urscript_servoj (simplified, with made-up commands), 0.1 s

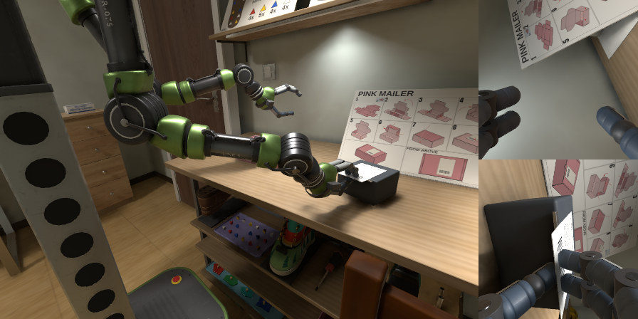R joints 45 -10 88 26 -48 -45, 495 -475 856, 96 -20 -21, 21 -4 98, 0, tips 0 -6 145, 12 8 146, -12 7 146. L joints -34 20 82 -8 -65 -9, 672 -162 1020, 78 -57 -26, -6 34 -94, 64, tips 0 41 145, 12 -40 147, -12 -40 147. Torso joints 714. Base. Camera -88 -705 1147, 60 72 -36, 74 -66 -9
right: servoj([0.7797, -0.1712, 1.5355, 0.4624, -0.8386, -0.7925])
right: rq_move(255)
right: set_thumb([0.000, -0.006, 0.145])
right: set_index([0.012, 0.008, 0.146])
right: set_middle([-0.012, 0.007, 0.146])
left: servoj([-0.5868, 0.3406, 1.4238, -0.1415, -1.1346, -0.1558])
left: rq_move(126)
left: set_thumb([0.000, 0.041, 0.145])
left: set_index([0.012, -0.040, 0.147])
left: set_middle([-0.012, -0.040, 0.147])
set_torso([0.714])
set_base([0.000, 0.000, 0.0000])

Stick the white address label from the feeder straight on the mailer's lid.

right: servoj([0.7939, -0.1945, 1.5797, 0.4615, -0.8644, -0.7954])
right: set_thumb([0.000, 0.005, 0.139])
right: set_index([0.012, -0.002, 0.142])
right: set_middle([-0.012, -0.002, 0.142])
left: servoj([-0.5875, 0.3388, 1.4274, -0.1421, -1.1360, -0.1554])
left: rq_move(125)
left: set_thumb([0.000, 0.042, 0.145])
left: set_middle([-0.012, -0.039, 0.147])
set_base([0.000, 0.000, -0.0001])
